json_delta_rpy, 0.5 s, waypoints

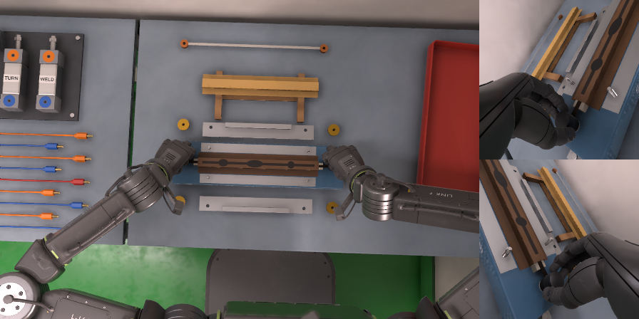R 420 -99 67, 0 0 -100, 86 50 0, 18, tips 13 24 105, 20 54 105, 5 54 105, -8 34 55, -18 33 50. L 421 245 67, 0 0 -100, -87 50 0, 18, tips 13 -24 105, 20 -55 105, 5 -53 106, -8 -33 56, -18 -33 50. Base. Camera 300 108 1240, 11 1 -99, 3 -100 0

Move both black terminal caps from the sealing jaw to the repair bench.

{"right": {"position": {"x": 0.3, "y": 0.1, "z": 0.0}, "grip": 0.01, "thumb": {"thumb_x": 0.9, "thumb_y": 9.3, "thumb_z": -3.3}, "index": {"index_x": -0.7, "index_y": -7.0, "index_z": -1.6}, "middle": {"middle_x": 0.0, "middle_y": -7.1, "middle_z": -1.9}, "ring": {"ring_x": 0.0, "ring_y": 0.0, "ring_z": -1.0}, "little": {"little_x": 0.0, "little_y": 0.0, "little_z": -1.0}}, "left": {"position": {"x": 0.1, "y": 0.0, "z": -0.1}, "grip": 0.00, "thumb": {"thumb_x": 2.0, "thumb_y": -17.7, "thumb_z": -6.0}, "index": {"index_x": -1.5, "index_y": 10.5, "index_z": -2.2}, "middle": {"middle_x": 0.0, "middle_y": 9.6, "middle_z": -4.0}, "ring": {"ring_x": 0.0, "ring_y": 0.0, "ring_z": -2.0}, "little": {"little_x": 1.0, "little_y": 0.0, "little_z": -2.0}}, "base": {"forward": 0.0, "left": -0.1, "turn_left": 0.0}}
